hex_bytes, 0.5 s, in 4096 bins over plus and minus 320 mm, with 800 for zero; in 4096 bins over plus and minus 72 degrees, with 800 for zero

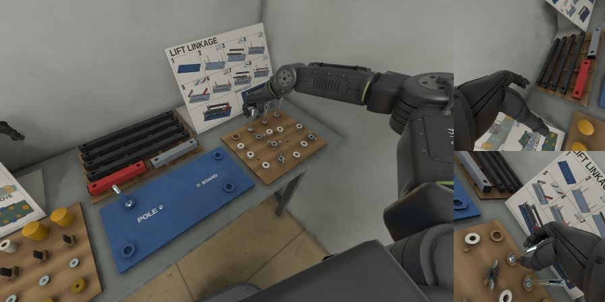R 91 459 549, 0 100 0, -82 0 57, 19, tips 13 23 104, 20 55 105, 5 56 105, -8 34 55, -18 32 50. L -465 315 257, 1 100 0, 2 0 -100, 81, tips 13 11 103, 20 -89 104, 5 -89 105, -8 -34 55, -18 -33 50. Base. Head -20 50. Camera 539, 0 77 64, 100 0 0

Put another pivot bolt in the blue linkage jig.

802801805800800800F038018328028007D48018007C0800800800800800800800800800800800800800000800800800800800800800800800800800800800800800800800800800800
